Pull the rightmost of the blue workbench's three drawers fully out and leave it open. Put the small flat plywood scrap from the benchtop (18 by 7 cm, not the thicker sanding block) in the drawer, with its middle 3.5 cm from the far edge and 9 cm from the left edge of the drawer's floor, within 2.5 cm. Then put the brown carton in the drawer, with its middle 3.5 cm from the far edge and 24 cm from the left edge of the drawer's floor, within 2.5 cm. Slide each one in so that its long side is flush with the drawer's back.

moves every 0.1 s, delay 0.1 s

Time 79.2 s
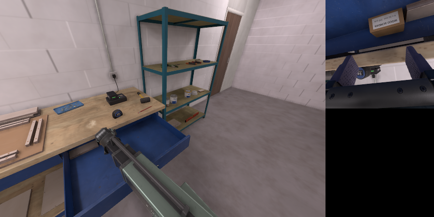C531 R407640389463565566413500451094e444608341

R500475500e500479500
R500476500e500479500
R500480500e499479501
R500486500e499483502
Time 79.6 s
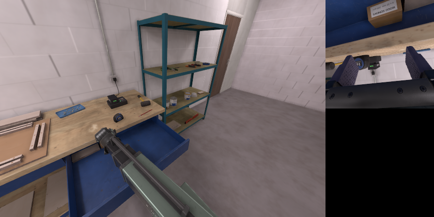C531 R407641389463566565413500451094e443607341

R500493500e500492501
hold
hold
hold
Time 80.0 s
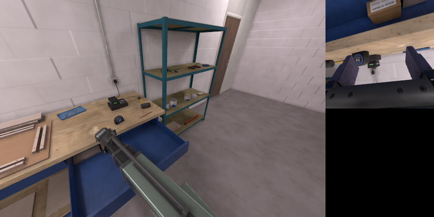C531 R407641389463567565413500451094e443608341

hold
hold
hold
hold
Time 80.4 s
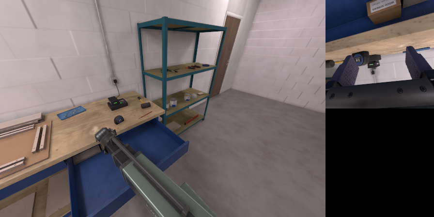C531 R407641389463567565413500451094e443608341

hold
hold
hold
hold
